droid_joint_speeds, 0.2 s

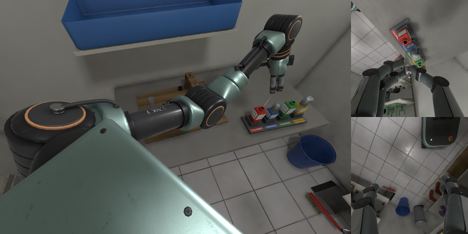R joints -6 77 124 76 -92 -57, 375 -405 183, 0 0 -100, 0 100 0, 126, tips 0 -75 146, 12 74 147, -12 74 147. L joints 61 -15 56 9 -98 -145, 708 20 274, 26 -34 -91, 92 37 13, 10, tips 0 10 145, 12 -23 147, -12 -12 145. Torso joints 741. Base. Head 40 55. Camera 110 43 691, 44 37 -82, 64 -77 0

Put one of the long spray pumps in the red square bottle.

[-0.01, 0.01, 0.00, 0.01, 0.01, 0.00, 0.00, 0.000, 0.000, 0.000, 0.000, 0.000, 0.000, 0.000, 0.000, 0.000, 0.06, -0.05, -0.13, -0.14, 0.05, -0.13, 1.00, 0.000, 0.000, 0.000, 0.000, 0.000, 0.000, 0.000, 0.000, 0.000, 0.000, 0.000, 0.000, 0.00, 0.00, 0.00]
